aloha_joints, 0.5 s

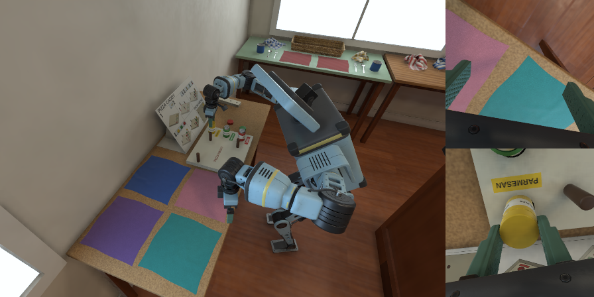R joints 133 48 -90 96 -83 96 -117, 548 -272 896, 0 0 -100, 26 97 0, 41. L joints 0 126 41 105 119 -84 36, 483 353 973, 0 0 -100, 0 100 0, 110. Torso joints 299. Base. Camera 546 836 1749, -5 -72 -69, -100 4 3
[0.003, 2.199, 0.720, 1.824, 2.073, -1.473, 0.620, 1.00, 2.317, 0.840, -1.575, 1.674, -1.453, 1.671, -2.040, 0.38, 0.299, 0.000, 0.000, 0.000]

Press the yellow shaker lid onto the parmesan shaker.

[0.004, 2.198, 0.720, 1.825, 2.073, -1.473, 0.620, 1.00, 2.315, 0.838, -1.577, 1.675, -1.456, 1.673, -2.038, 0.58, 0.299, 0.000, 0.000, 0.000]
